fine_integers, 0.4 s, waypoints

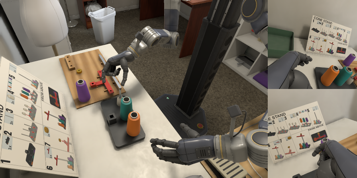R 580 -10 164, 57 51 -64, 66 -75 0, 41, tips 15 8 124, 15 85 125, 7 44 74, -10 40 66, -22 40 59. L 573 298 170, -9 -82 -57, -99 11 0, 96, tips 15 12 123, 21 -106 124, 4 -106 125, -13 -107 122, -28 -104 102. Base. Camera 843 442 663, -44 -53 -72, -79 61 3
57966,-960,16434,-24252,-9190,-11413,4143,1479,824,12434,1476,8550,12501,657,4385,7397,-970,4001,6568,-2178,3969,5880,57278,29758,17036,15386,-17117,8071,9600,1503,1199,12309,2110,-10568,12423,398,-10622,12529,-1254,-10687,12156,-2814,-10439,10221,0,0,0

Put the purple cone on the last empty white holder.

63337,-14907,14779,-23754,-9182,-11978,4201,1441,795,12433,1479,8579,12500,658,4387,7408,-971,4006,6596,-2076,3868,5971,57294,29767,17024,15388,-17115,8067,9600,1503,1198,12309,2110,-10568,12423,398,-10622,12529,-1254,-10687,12156,-2814,-10439,10221,-14,-5,0
